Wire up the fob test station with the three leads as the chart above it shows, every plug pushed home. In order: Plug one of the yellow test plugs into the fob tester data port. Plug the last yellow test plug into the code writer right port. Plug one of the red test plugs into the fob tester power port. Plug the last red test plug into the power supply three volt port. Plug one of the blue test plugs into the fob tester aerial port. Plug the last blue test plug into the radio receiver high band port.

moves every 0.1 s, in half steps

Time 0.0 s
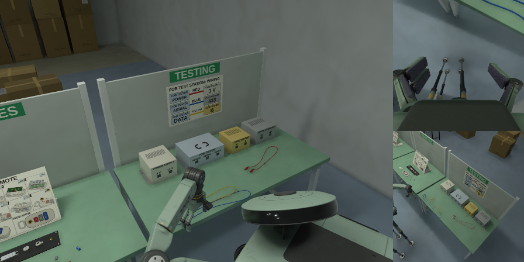C530 R493741472500600500561500579120e459708393

hold
R500500503
R499498510504496498500
R499498524508490497500
R500494541514482497500
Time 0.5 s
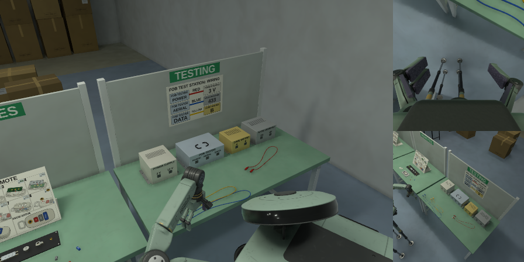C530 R493741474501600503559497581120e459708393

R499490559521474495500
R500486576527468492500
R498480591532464489500e502492515
R494470606538458486500e503488517
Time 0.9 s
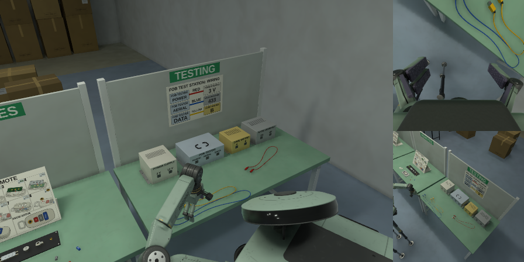C530 R493738489504598520540480590120e459707397

R490458619543452480500e502492521
R489446629547450476500e501496525
R483432639553448470500e501496528
R480420639555448464500e502494527
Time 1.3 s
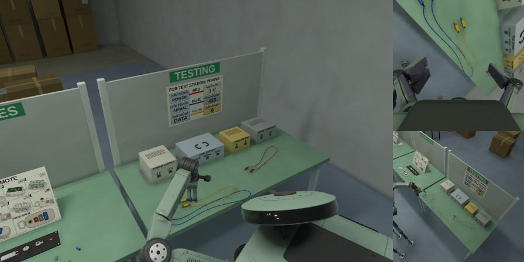C530 R490728515507586551502449586120e460705403

R476402641561448458500e502494527
R473386638563452455500e504494531
R472372630565458451500e504494531
R472358619567464445500e505492532
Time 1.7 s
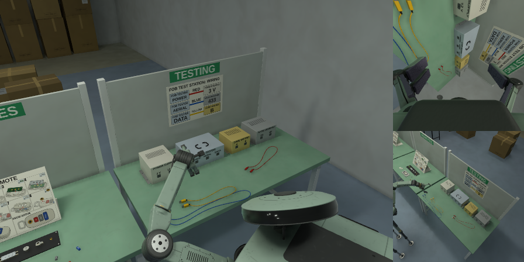C530 R485705544506555583456426552120e461703410

R475352600567474442500e507492531
R478342586569482441500e508492532
R486342566567494442500e508494532
R493344546564504445500e510490531
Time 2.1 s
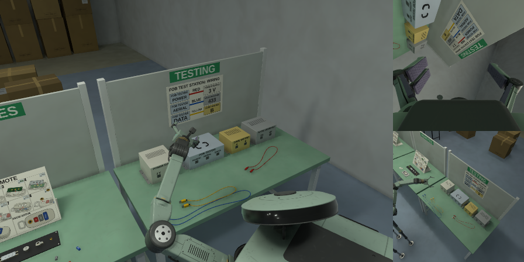C530 R480674562508510599422438512120e463701418

R497356524560512450500e511490526
R495372506556518454500e511490521
R488398489548524460500e508492512
R482424478540528469500e503496506
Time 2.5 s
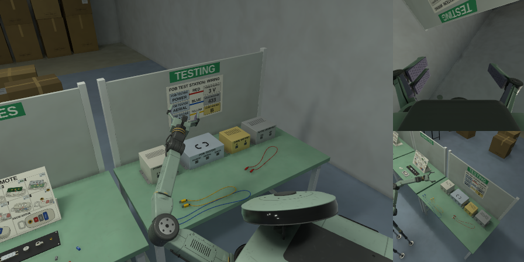C530 R480648564515469594406465503120e466698422

R478450468532530475500e497504500
R479474464523532481500e495506493
R484492461516532485500
R490502461511532488500
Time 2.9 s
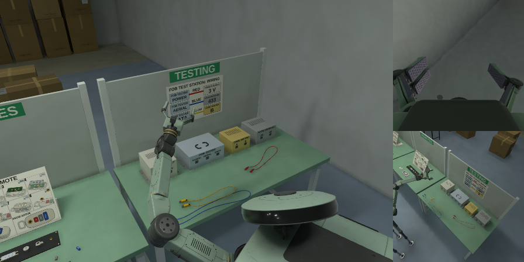C530 R476641557528450582405478519120e465698421

R494508462505532491500
R497512465501530496500
R500514470499526499500
R499514475496522499500e497502494
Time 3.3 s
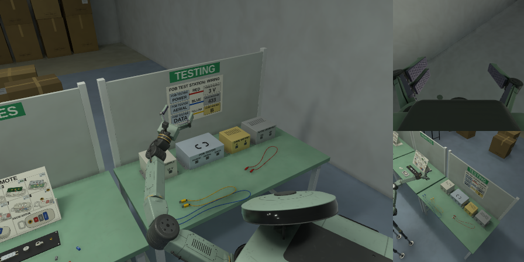C530 R475644550543447574410481539120e465697418

R499512480496516499500e497504494
R499512486499512499500e498502496
R501508493500508500500e501500499
R501502496
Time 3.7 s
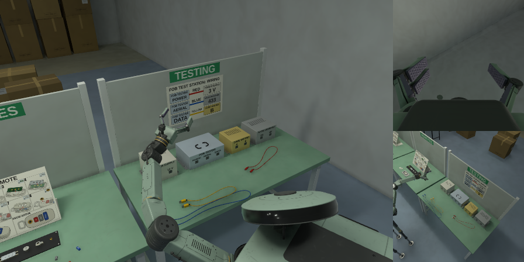C530 R475646547549448570414483547120e465698417

hold
hold
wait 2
R499498501
R500494503500498500500
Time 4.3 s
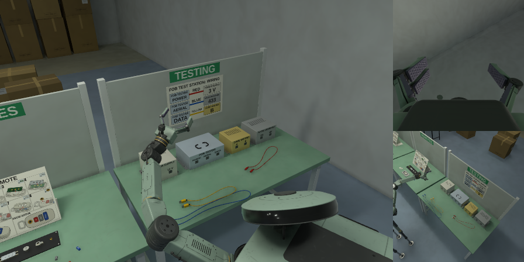C530 R475646546549448570414483548120e465697418

R502490504501496499500
R506482505503496497500
R505476507504496496500e497506509
R505468510504494496500e498508511
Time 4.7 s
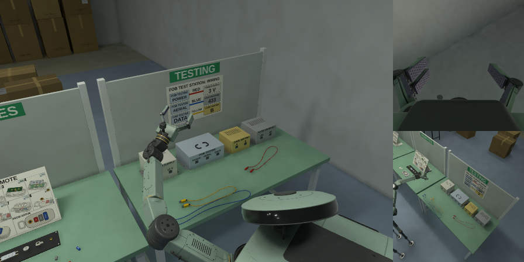C530 R476642548547446570412483545120e465698419

R505464510505492494500e499508510
R507458510504490493500e499506516
R505452510505490491500
R503448508505488491500
